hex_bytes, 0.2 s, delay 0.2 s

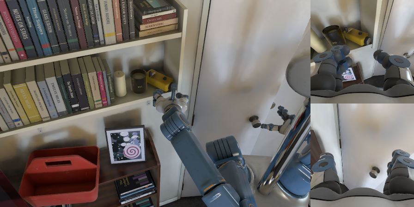R 600 963 891, -63 14 77, 75 -14 64, 115, tips 0 -72 116, 15 70 117, -15 70 117. L 56 653 715, -3 31 95, 100 2 2, 46, tips 0 35 116, 15 -34 117, -15 -34 117. Camera 1182, 0 69 72, 100 0 0

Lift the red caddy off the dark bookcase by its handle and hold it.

80080080080080080000080080080080080080080080080075E5C977697D7FF7D0A528008C384F80076683A80076683A
